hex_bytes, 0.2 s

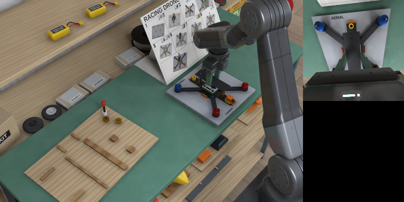R 251 1065 1131, 0 100 1, 68 -1 73, 43. Base. Camera 2004, 1 73 69, 100 -1 0

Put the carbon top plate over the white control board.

7FB808834800800800B34800800800
